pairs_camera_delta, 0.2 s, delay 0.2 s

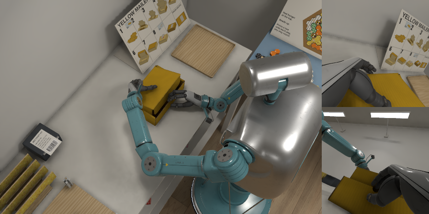R 50 -23 1708, -93 22 29, -36 -64 -67, 25, tips 15 27 124, 21 67 125, 4 66 125. L -68 -106 1719, 66 -28 70, 75 26 -60, 86, tips 16 5 124, 21 -97 125, 4 -96 126. Base. Camera 2365, 1 -47 -88

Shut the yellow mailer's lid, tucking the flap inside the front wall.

R: position x=-1 y=+0 z=+1 grip=+1 thumb thumb_x=+0 thumb_y=-1 thumb_z=+0 index index_x=+0 index_y=+0 index_z=+0 middle middle_x=+0 middle_y=+2 middle_z=+2 | L: position x=+0 y=+1 z=+1 rotation rx=-0.1 ry=+0.1 rz=+0.0 grip=-1 thumb thumb_x=-4 thumb_y=-1 thumb_z=+0 index index_x=+0 index_y=+0 index_z=+0 middle middle_x=+0 middle_y=+0 middle_z=-1 | base forward=+0 left=+0 turn_left=+0.0
